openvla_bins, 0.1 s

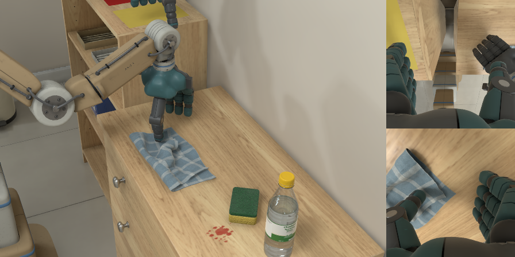R -75 -27 1616, 1 79 62, 30 -59 75, 103, tips 0 -65 181, 43 64 184, 14 64 184, -14 64 184, -43 64 184. L -98 -350 1643, 0 82 57, 43 52 -74, 156, tips 0 97 180, 43 -93 183, 14 -93 183, -14 -93 183, -43 -93 183. Camera 940, 0 -82 -57

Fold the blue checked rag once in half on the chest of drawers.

129 127 130 130 128 127 180 128 128 128 128 128 128 128 128 128 128 128 128 128 128 128 128 128 128 128 128 128 255 128 128 128 128 128 128 128 128 128 128 128 128 128 128 128
